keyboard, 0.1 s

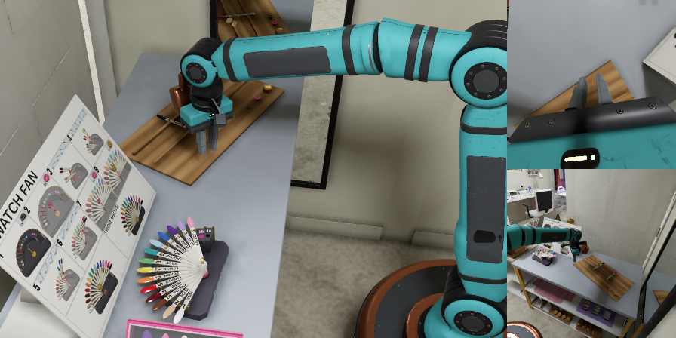R -80 869 1062, 0 100 -1, -80 0 -60, 18. Camera 1729, 2 66 75, 100 -3 0

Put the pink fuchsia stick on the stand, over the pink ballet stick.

> w27 q2
